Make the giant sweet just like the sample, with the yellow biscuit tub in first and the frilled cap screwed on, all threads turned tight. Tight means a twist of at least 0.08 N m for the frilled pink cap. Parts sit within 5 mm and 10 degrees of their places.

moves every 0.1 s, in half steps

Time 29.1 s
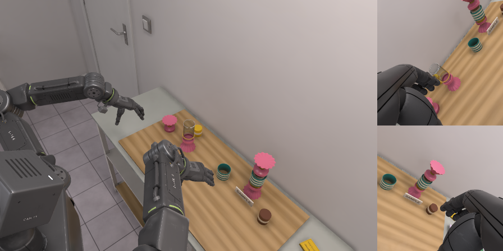C544 R508669357500600500592500538081t513490603i518589604m503590605r489590602l476588586e490610272 L447676431500600500408500462080t513510603i518411604m503410605r489410602l476412586e354642404

R499498496 L499498496
B501503500
B503510502
B507520503
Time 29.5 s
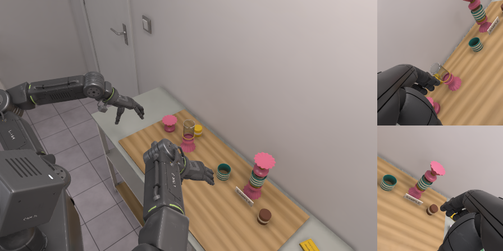C544 R507669359500600500592500539081t513490603i518589604m503590605r489590602l476588586e490610274 L447675433500600500408500461080t513510603i518411604m503410605r489410602l476412586e354642405

B511531505
B514541506
B516548508
B518554508
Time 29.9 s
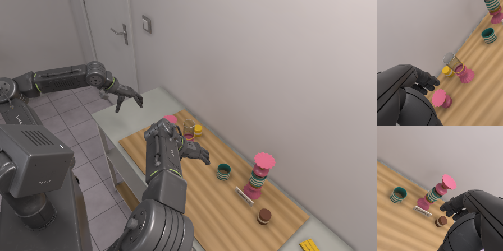C544 R505669380500600500592500540081t513490603i518589604m503590605r489590602l476588586e489610292 L443676453500600500409500460080t513510603i518411604m503410605r489410602l476412586e351642421

B519558509
B520560509
B520560510
B520559509
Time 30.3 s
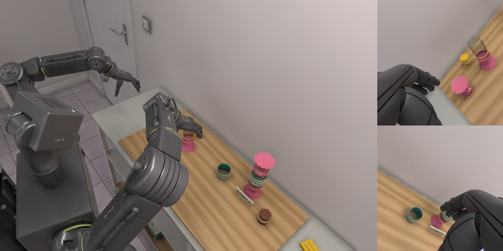C544 R500669409500600500590500543081t513490603i518589604m503590605r489590602l476588586e487610320 L436676480500600500410500457080t513510603i518411604m503410605r489410602l476412586e345642444

B518555509
B516549508
B514542507
B511533505
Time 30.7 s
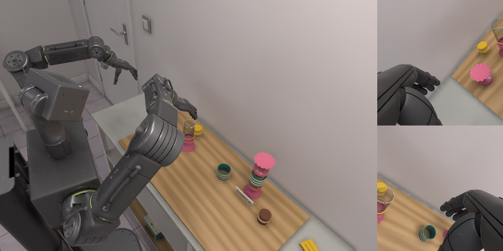C544 R496669431500600500589500545081t513490603i518589604m503590605r489590602l476588586e485610343 L431676501500600499411500455080t513510603i518411604m503410605r489410602l476412586e340642465

B508523503
B504513502
hold
hold
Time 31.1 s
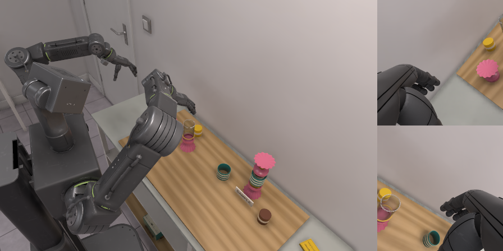C544 R495669436500600500589500545081t513490603i518589604m503590605r489590602l476588586e484610350 L429676506500600500411500455080t513510603i518411604m503410605r489410602l476412586e338642471

hold
hold
hold
hold
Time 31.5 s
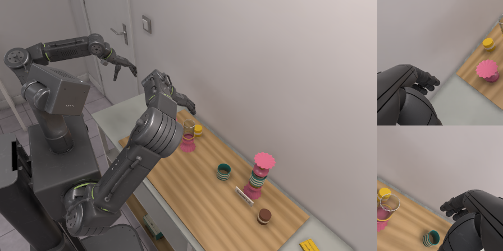C544 R495669436500600500589500545081t513490603i518589604m503590605r489590602l476588586e484610351 L429676505500600500411500455080t513510603i518411604m503410605r489410602l476412586e338642471

L502500500500502498500
L509506504497504497500
L522516515492508494500e516534533
L538534530487514489500e531556552
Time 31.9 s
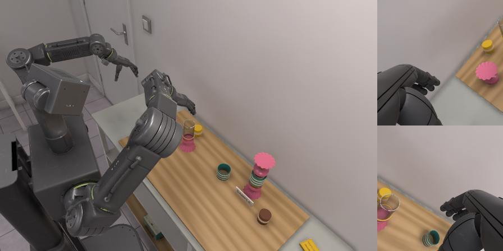C544 R495669436500600500589500545081t513490603i518589604m503590605r489590602l476588586e484610350 L431677507502600497410501457080t513510603i518411604m503410605r489410602l476412586e339643473

L559552539482522486500e547576569
L581572544480528484500e566590579
L606588540480534484500e593598587
L633606530482540486500e620602588
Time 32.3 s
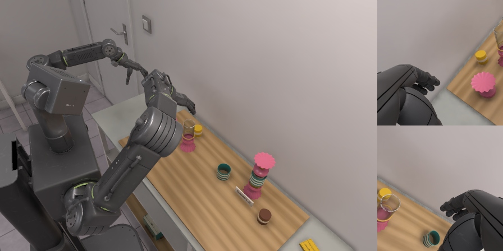C544 R495669436500600500589500545081t513490603i518589604m503590605r489590602l476588586e484610350 L442686513508599487405503468080t513510603i518411604m503410605r489410602l476412586e348656484

L659618513485548487500e648606584
L681628489489554490500e672598572
L695628465496558493500e690584553
L702622441505560495500e703566533
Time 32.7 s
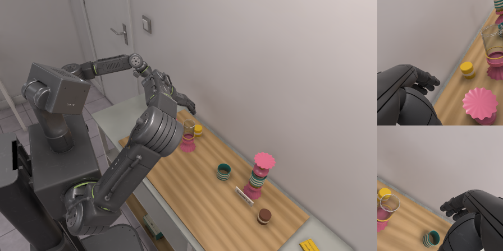C544 R495669436500600500589500545081t513490603i518589604m503590605r489590602l476588586e484610350 L471708513508597475400508498080t513510603i518411604m503410605r489410602l476412586e372672496

L700606423514562497500e711546513
L690590409520560499500e708526493
L673572405527558500500e694510476
L653554408531554499500e672496463
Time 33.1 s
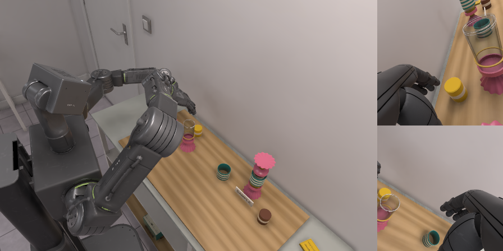C544 R495669436500600500589500545081t513490603i518589604m503590605r489590602l476588586e483610350 L497721502502598481404507527080t513510603i518411604m503410605r489410602l476412586e404678497

L628536418531548499500e652492455
L602522430528540497500e619488455
L575512445524530498500e592486461
L548506462518520498500
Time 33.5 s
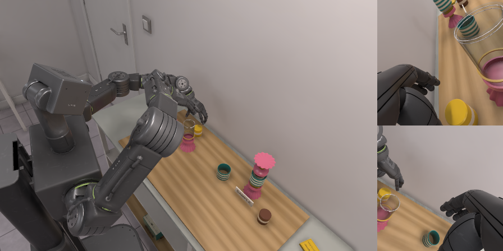C544 R495669436500600500589500545081t513490603i518589604m503590605r489590602l476588586e483610350 L515726491499600495413502550080t513510603i518411604m503410605r489410602l476412586e424676490

L525502477
hold
L503498495
R499498496
